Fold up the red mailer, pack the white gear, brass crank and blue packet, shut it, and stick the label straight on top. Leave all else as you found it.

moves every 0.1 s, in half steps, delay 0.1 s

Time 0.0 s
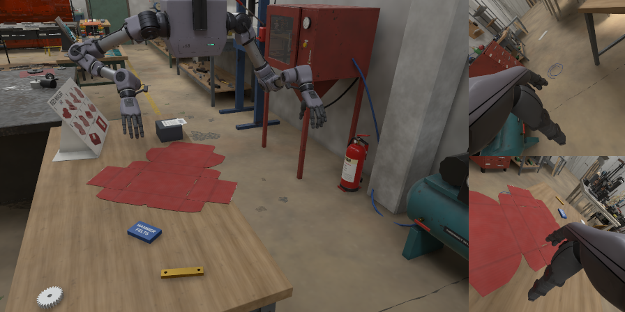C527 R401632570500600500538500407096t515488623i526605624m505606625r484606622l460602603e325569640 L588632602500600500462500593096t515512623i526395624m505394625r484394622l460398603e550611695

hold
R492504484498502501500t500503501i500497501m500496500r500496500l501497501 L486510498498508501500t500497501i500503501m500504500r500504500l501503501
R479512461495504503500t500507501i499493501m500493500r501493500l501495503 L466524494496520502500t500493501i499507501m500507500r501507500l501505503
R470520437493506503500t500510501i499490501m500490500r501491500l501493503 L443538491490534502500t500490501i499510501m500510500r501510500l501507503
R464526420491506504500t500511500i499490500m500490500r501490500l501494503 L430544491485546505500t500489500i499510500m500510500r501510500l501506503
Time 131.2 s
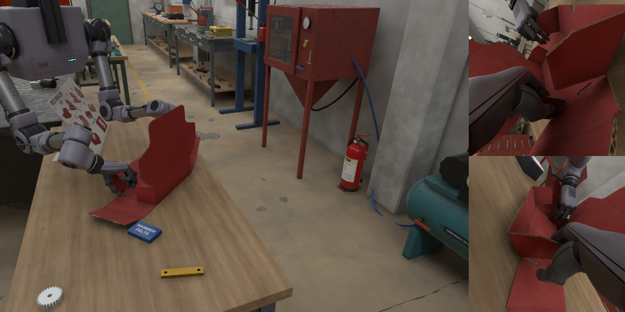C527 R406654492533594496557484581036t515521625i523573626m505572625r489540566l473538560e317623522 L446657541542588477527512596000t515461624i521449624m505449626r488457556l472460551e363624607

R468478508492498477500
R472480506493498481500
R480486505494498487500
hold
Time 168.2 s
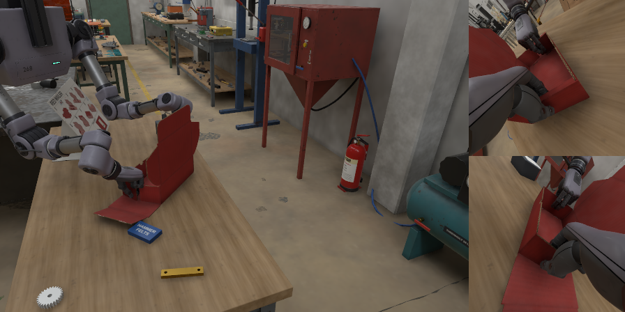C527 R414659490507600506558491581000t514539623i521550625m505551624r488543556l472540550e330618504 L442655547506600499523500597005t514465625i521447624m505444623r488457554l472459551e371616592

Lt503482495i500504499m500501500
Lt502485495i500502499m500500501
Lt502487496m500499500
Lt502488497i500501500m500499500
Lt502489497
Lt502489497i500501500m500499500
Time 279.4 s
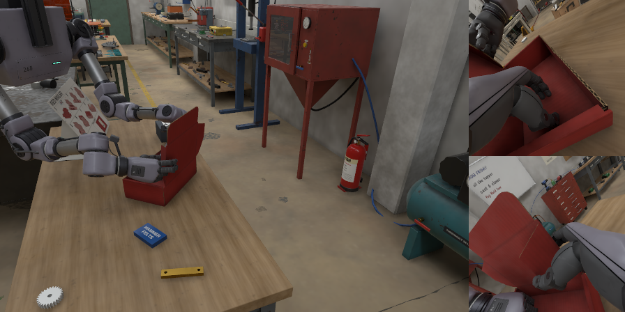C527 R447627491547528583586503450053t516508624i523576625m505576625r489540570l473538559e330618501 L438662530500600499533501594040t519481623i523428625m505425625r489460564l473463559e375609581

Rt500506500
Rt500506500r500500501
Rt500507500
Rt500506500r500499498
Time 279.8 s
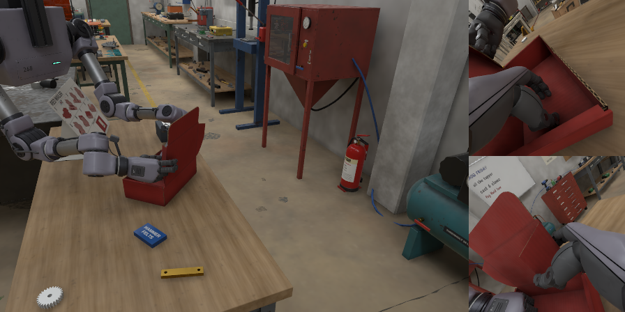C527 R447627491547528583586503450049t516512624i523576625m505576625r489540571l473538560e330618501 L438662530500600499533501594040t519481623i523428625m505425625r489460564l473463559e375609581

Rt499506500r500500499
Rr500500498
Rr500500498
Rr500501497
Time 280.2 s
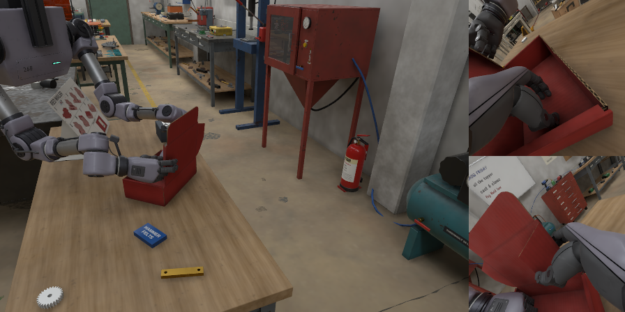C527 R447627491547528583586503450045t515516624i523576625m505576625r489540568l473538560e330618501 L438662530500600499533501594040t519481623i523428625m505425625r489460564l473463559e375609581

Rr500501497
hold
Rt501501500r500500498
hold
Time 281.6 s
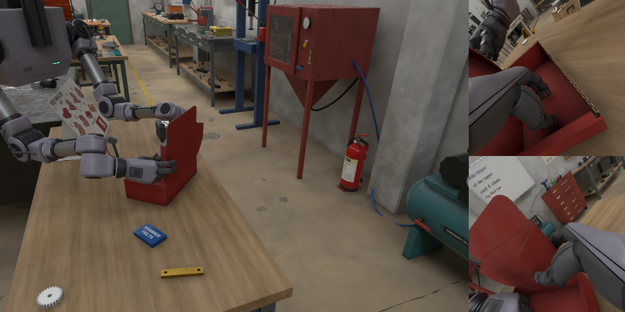C527 R445627488547528584587504450046t516515624i523576625m505577625r489540566l473538560e329618498 L437657530499600497533503594042t515482624i523424625m505424625r489460565l473463559e374610580

R496502486t499502500i500499500 L498420492498500501500
R494502483t500509499i500496500m500496499r500500498l500500499 L498420481495500503500
R492502473t500515497i499494499m500493498r500500497l500500497 L498418463479498508500
R488502461m500494499r500500497 L497420451462498513500
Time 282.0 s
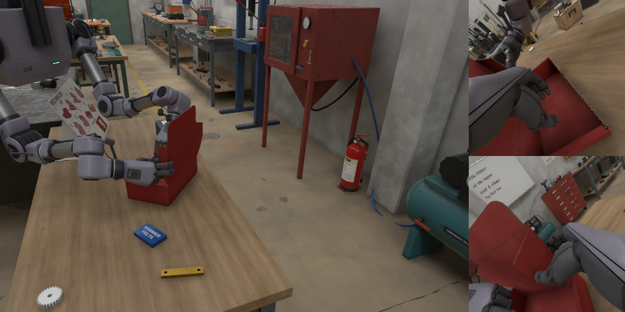C527 R444627485547528584587504450039t515520624i523574625m505575625r489540565l473538559e328618495 L437639527499600493533507594044t515482624i523424625m505423626r489460566l473463560e375608578

R483502450t500506500i500496500m500495500r500500497l500500498 L495420447453498518500
R481498445t500498501i500501501m500502501r500500497l500500498 L494414445452498520500
R487474453492500493500t500488502i501506501m500506501r500500503l500500503 L496408449454496524500
R497446470481498483500 L497404455457494527500
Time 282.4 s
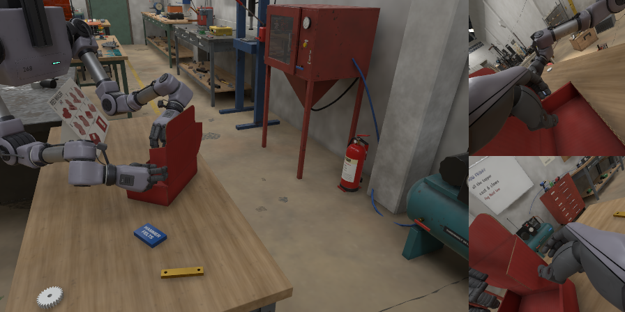C527 R441627475547528584587503450029t515527623i523571625m505571625r489540562l473538556e325616487 L435622515487592463529539588044t515482624i523424625m505423626r489460566l473463560e380606581

R510418493470496470500 L503400470459492530500
R515406508465494463500 L514400478462490536500
R516400524463492460500 L530404488466484545500
R513404536463488460500 L544414499471476551500
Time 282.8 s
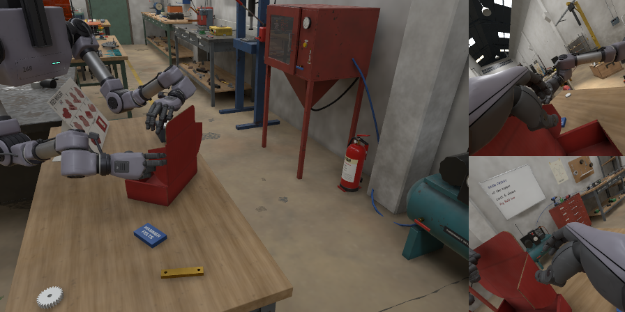C527 R443610474552535578586474455044t515517624i523576625m505576625r489540566l473538560e327615486 L436600508470574439511566575044t515482624i523424625m505423626r489460566l473463560e386604585

R505408553463484458500 L560426514477470559500
R499422569463480460500 L573440523481466564500
R490444582459474460500 L587456534484464565500
R484468589454470460500 L593472542486464564500
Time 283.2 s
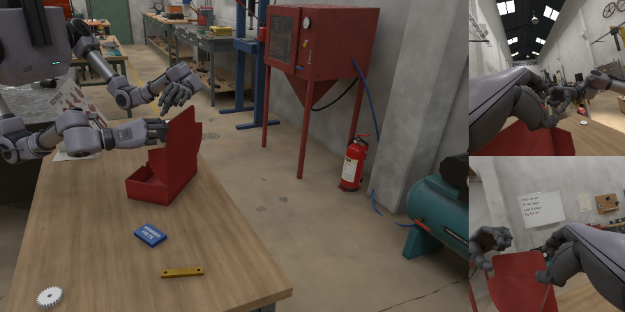C527 R444592485553541574577440477044t515517624i523576625m505576625r489540566l473538560e331614490 L448584510459548423467571562044t515482624i523424625m505423626r489460566l473463560e391603593

R476502586451468466500 L592492550489466561500
R473532583448466474500 L590508555490466558500
R472560568450470484500 L584530560494468549500
R470580554454474491500 L578548563499470545500
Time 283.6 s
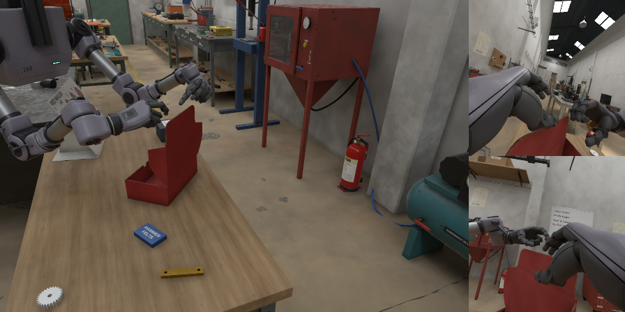C527 R439594503548556567562424518044t515517624i523576625m505576625r489540566l473538560e334615497 L467582519463526411428552545044t515482624i523424625m505423626r489460566l473463560e394603602

R469596541457478498500 L567566563503474539500
R468600531460480504500 L556576562505476535500
R467602520461480507500 L545584563508480532500
R467600514462480509500 L535588561511482528500
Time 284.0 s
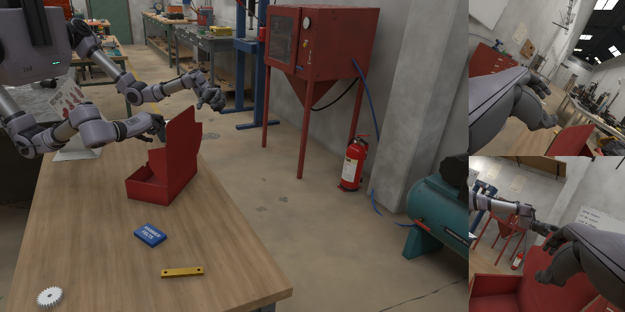C527 R433614510540574554556434549044t515517624i523576625m505576625r489540566l473538560e332617504 L480595532473519406410529532044t515482624i523424625m505423626r489460566l473463560e394604610

R466598507463482511500 L528590560512484525500
R466592503465484510500 L520590561511486524500
R473582499473488508500 L513588560511486524500
R481572498484492508500 L507582557513486523500
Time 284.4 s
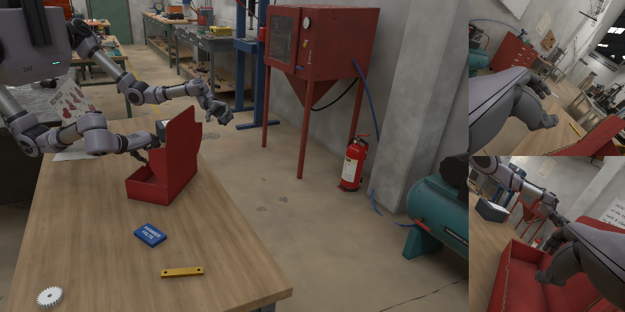C527 R425635511528588538553453571044t515517624i523576625m505576625r489540566l473538560e331618509 L486614545479522405403509523044t515482624i523424625m505423626r489460566l473463560e393606616

R492560497 L499570549510490517500
R502552495 L494558543508492512500
R505546497 L495534527503496507500
R505544497 L497512508
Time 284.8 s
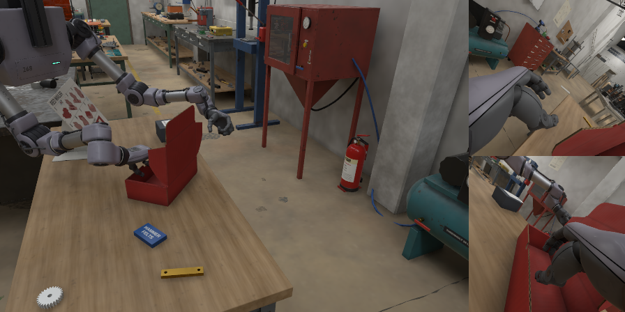C527 R424648510525590535552457574044t515517624i523576625m505576625r489540566l473538560e330618509 L486627555483526405401497516044t515482624i523424625m505423626r489460566l473463560e390608620

R505544497
R507544497
R504542498
R504538498
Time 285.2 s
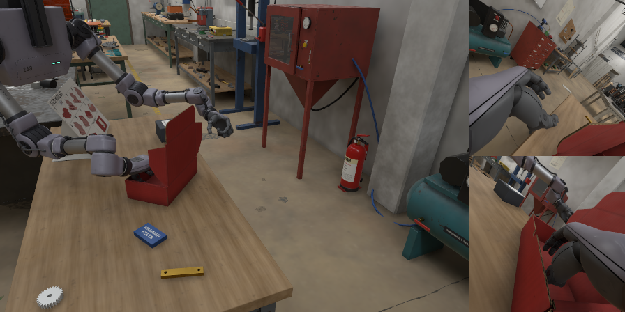C527 R425657510525590535552457574044t515517624i523576625m505576625r489540566l473538560e331618507 L486628555483526405401496516044t515482624i523424625m505423626r489460566l473463560e390608620

R502528499
R500526500
R498524505500500500500t498494501
Rt497490502
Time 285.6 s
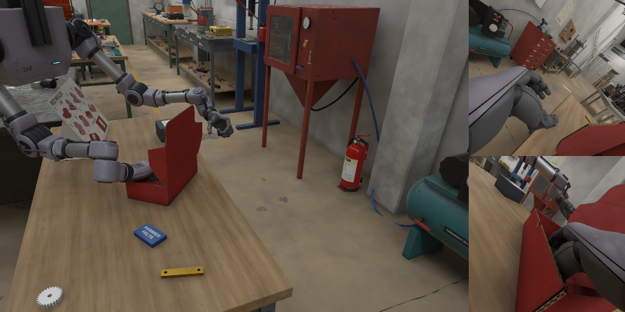C527 R426660509525591534552458574034t517527622i523576625m505576625r489540566l473538560e332617507 L486628554483526405401496516044t515482624i523424625m505423626r489460566l473463560e390608620

R494516507t497485503
Rt497482503
Rt497480503 L499500503
Rt497478502
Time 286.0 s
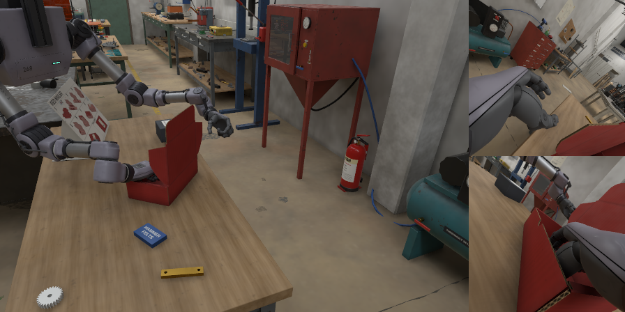C527 R426660509525591534552458574033t516528623i523576625m505576625r489540566l473538560e332618507 L486628555483526405401496516044t515482624i523424625m505423626r489460566l473463560e390608620

Rt497476502
Rt497474502 Lt500501500
Rt497472502 L496500506501496497500t500504500i500496500m500496500
Rt497471501 L498500514500490496500t500508500i501493500m500493500
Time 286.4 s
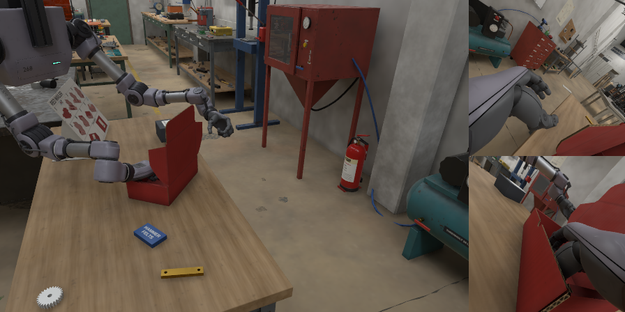C527 R427660510525591534552458574035t516526623i523576625m505576625r489540566l473538560e332618507 L487628555484526405401497515046t515484624i523423625m505423626r489460566l473463560e389608621

Rt496470500 L494500505498490496500t500508500i501492500m500492500
Rt496469500 L491500485
Rt496468500 L489500468
Rt496467499 L490500465
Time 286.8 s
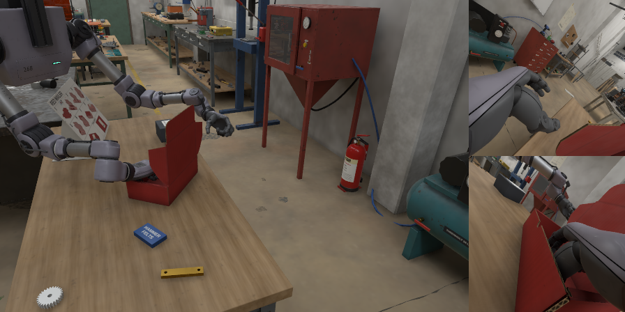C527 R427660510525590534552457574037t516524624i523576625m505576625r489540566l473538560e332617507 L486627553489526404401499511061t515491624i524415625m505415626r489460566l473463560e386611620

Rt496466499 L486500467
Rt496466498 L483502468
Rt496468498 L472504482
Rt496468498 L462502498
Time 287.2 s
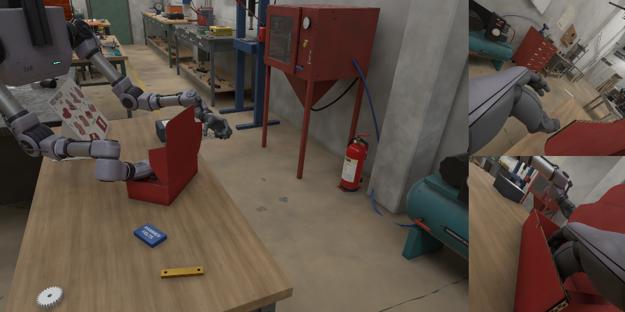C527 R427659510525590534552457574039t516522623i523576625m505576625r489540566l473538560e332617507 L483627548489526404401499511062t515491624i524415625m505415626r489460566l473463560e383613616

L454504511
Rt496471499 L451504512
Rt496472499 L451506510
Rt496474499 L452508505t500502500
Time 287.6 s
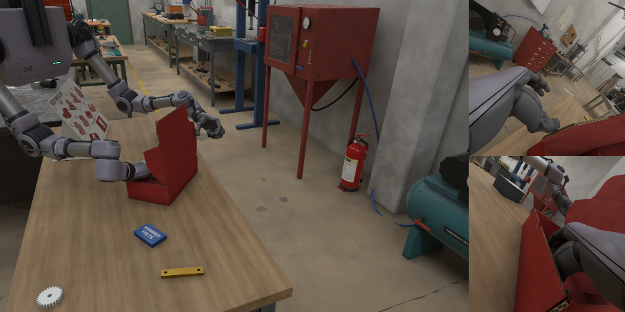C527 R427660510525590534552457574039t516521623i523576625m505576625r489540566l473538560e332617507 L474628550489526404401499511060t515490624i524415625m505415626r489460566l473463560e375618620

Rt496476499 L452510496
Rt497477499 L453510489t501504500
Rt497479500 L459506479
Rt498481501 L466500470t500506500
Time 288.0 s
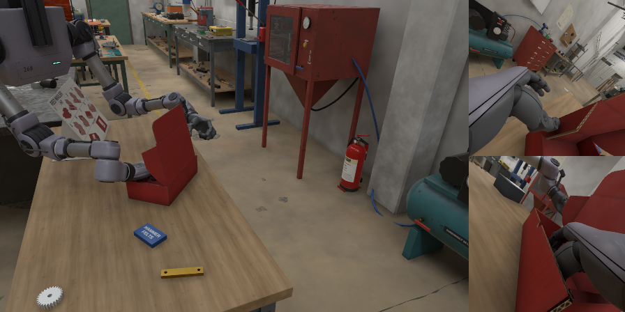C527 R427660510525591534552458574040t515521621i523576625m505576625r489540566l473538560e332618507 L466629549489526404401499511058t515488624i524415625m505415626r489460566l473463560e367622621

Rt498483501 L475496461t500507500
Rt498485501 L483492455t500508500
Rt499485501 L493492452
L497494451t501506500
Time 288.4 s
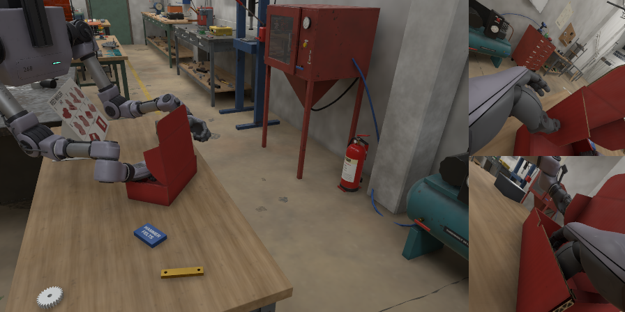C527 R426660510525591534552458574038t515522620i523576625m505576625r489540566l473538560e332618507 L463627541489526404401499511064t514494624i524415625m505415626r489460566l473463560e365623613

L499498465t501503500
L499500483
L498502496t501499501
hold
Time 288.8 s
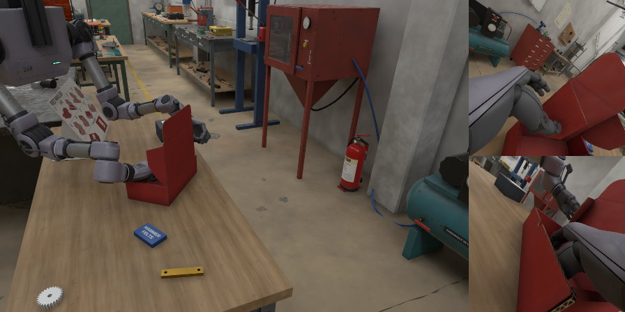C527 R426661510525591534552458574038t515522620i523576625m505576625r489540566l473538560e332618507 L463627536489526404401499511066t515496624i524415625m505415626r489460566l473463560e365622609

Rt500485502 Lt501497500
Lt501497500
L496502497t500501500i500502500m500502500
L496502495t500499500i500505500m500505500
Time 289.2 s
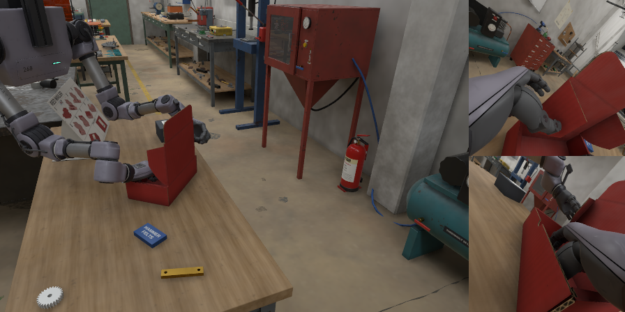C527 R426661510525591534552458574038t515522620i523576625m505576625r489540566l473538560e332618507 L463627536489526404401499511064t515494625i524415625m505415626r489460566l473463560e365622609

Rt500485502 L494502492t500495500i499508500m500509500
Rt500486502 L493502490t500491500i499510500m500510500
Rt501486502 L493502490t500489500i499511500m500511500
L495502489t500489500i499511500m500511500
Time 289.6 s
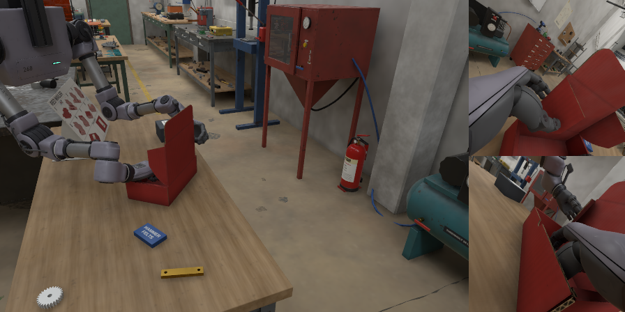C527 R426661510525591534552458574038t516523619i523576625m505576625r489540566l473538560e332618507 L462627535489526404401499511046t515487625i523427626m505427626r489460566l473463560e364622607

Rt501486503 L495502489t500503500i499510500m500511500
L495502489i499506500m500506500
Rt501487503 L494502492t500499500i500501500m500501500
L494502492t500489499i500502499m500501499r500500499l500500499
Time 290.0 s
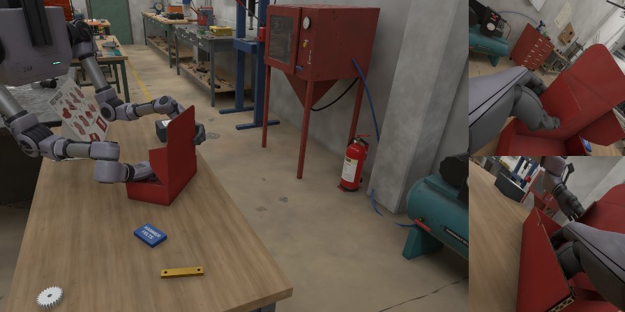C527 R426661509525591534552458574037t516524620i523576625m505576625r489540566l473538560e332618507 L461627533489526404401499511037t515488625i522436626m505436626r489460566l473463560e364622606

L494502492t500488499m500502498r500500497l500500498
L496500491t500489499i500504499m500505498l500500497
L496500491i500505499m500506498r500500497
L496502491t501492499i500506499m500506499r500500497l500500498
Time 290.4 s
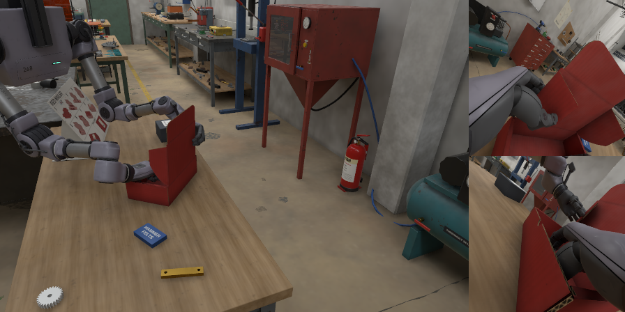C527 R426661509525591534552458574037t516524620i523576625m505576625r489540566l473538560e332618507 L461627531489526404401499511026t514479624i522438625m505438624r489460563l473463557e363622604

Rt500485503 L496502491t502491499i500506499m500506499r500500497l500500498
L496502491t502490499i500506499m500506499r500500497l500500498
L496502491t502490498i499506498m500507498l500499498
L497502493t501490498i499507499m500508498r500499498l500499498
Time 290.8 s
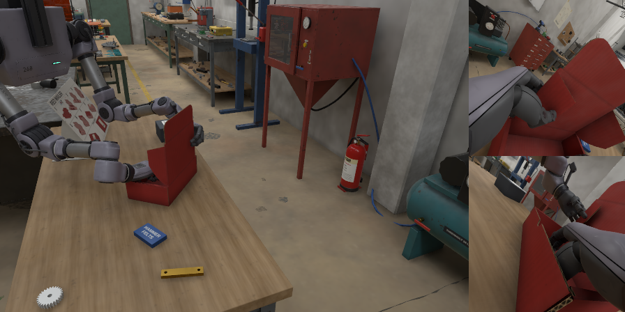C527 R426660509525591534552458574037t516524621i523576625m505576625r489540566l473538560e332617507 L461627529489526404401499511013t515472624i521444624m505443624r489460559l473462554e363622602

Rt500484503 L496500491t501490498i499507499m500508498r500499498l500499498
Rt500484503 Lt501490498i499507499m500507498r500499499
Rt500483503 Lt501489497i499507498r500499499l500499499
L496502497t501492498i500504499m500505499r500499499l500499499
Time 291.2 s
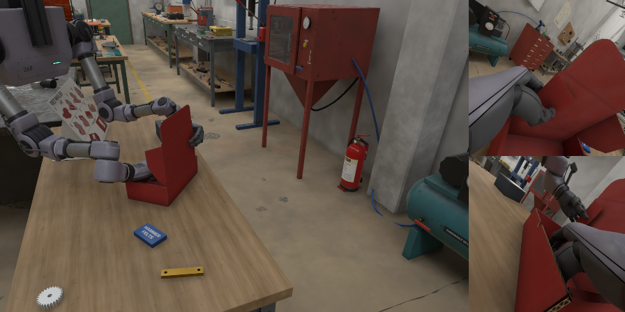C527 R427660509525591534552458574037t516523622i523576625m505576625r489540566l473538560e332617507 L461627528489526404401499511006t515468623i521448624m505447624r488458557l473461552e363622601

Rt500481503 Lt501495499i500502500m500503500l500499499
Rt500480503 Lt501497500i500501500m500502500r500499499
Lt500499500i500500499m500501500
Rt499479502 Li500500499r500500501l500500501
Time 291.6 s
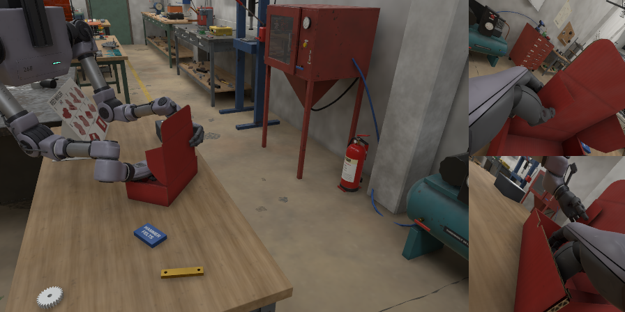C527 R427660509525591534552458574038t516523623i523576625m505576625r489540566l473538560e332617507 L461627528489526404401499511007t515469624i521448625m505446625r488457556l472460551e363622601

Rt499478502 L495502503t500499500i500501500m500501500r500501501l500500501
Rt499477502 L497502508t500500499i500500501m500500499l500500499
Rt498476501 L500502513m500500499l500500499
Rt498475501 L501502517t500501500i500499500m500499500
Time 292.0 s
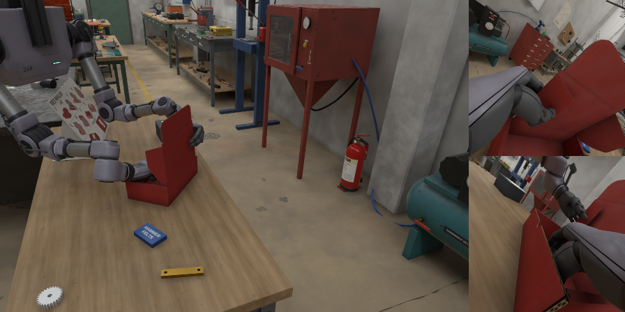C527 R427660509525591534552458574037t516524623i523576625m505576625r489540566l473538560e332617507 L461627529489526404401499511010t514471623i521446625m505445625r488458557l472460551e364622603

Rt498474501 L500502518m500499500
Rt498473500 L500502518t501502500i500497499m500497499
Rt498472500 L501502515t501505500i501491499m500491499r500501502l500501503
Rt497472500 L501502517t501509500i502483499m500485499r500501505l500501504
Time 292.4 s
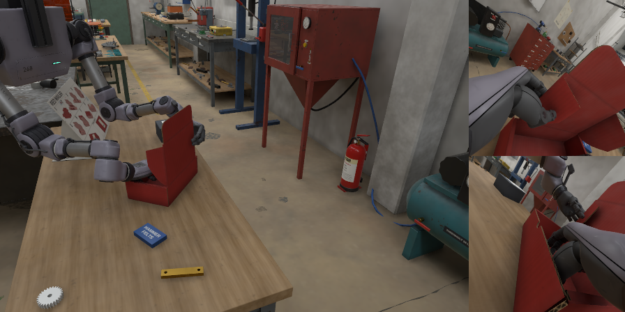C527 R427659510525591534552458574039t516522623i523576625m505576625r489540566l473538560e332617507 L462627532489526404401499511020t515475624i521441625m505440625r488458558l472461552e364622605

L506502526t501512500i502479499m500484500r500501506l500501505
Rt497471500 L509502538t501514500i501486501m500488501r500501505l500501505
Rt497471499 L512502549t500511499i500495501m500495501r500501504
L511502557t500504500l500501502
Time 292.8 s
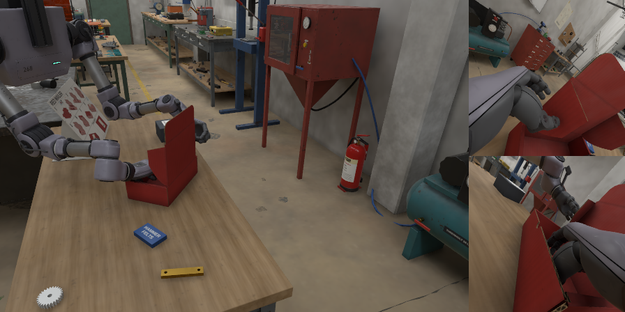C527 R427659510525591534552458574040t516521624i523576625m505576625r489540566l473538560e332617507 L465627540489526404401499511053t516491624i523422625m505424625r489460565l473462558e366622612

Rt497471499 L509502553t499497500
Rt497471499 L505502539t500494501i500501500l500500501
Rt497472499 L500502520t500494500
Lt500496500
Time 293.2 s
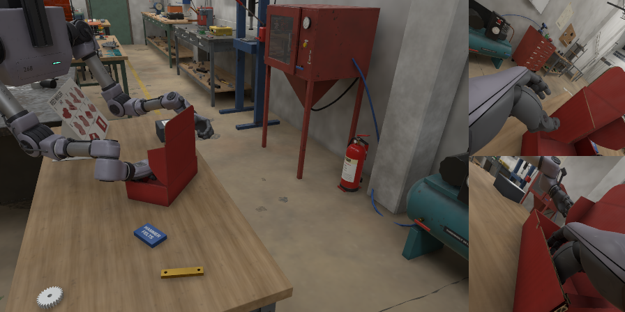C527 R427659510525591534552458574041t516520623i523576625m505576625r489540566l473538560e332617507 L467627548489526404401499511048t515487624i523424625m505424625r489460566l473462559e368621620

Lt500497500
Rt497474499 Lt500497500
Rt497475499
Rt497477499
Rt498478500 L496502500
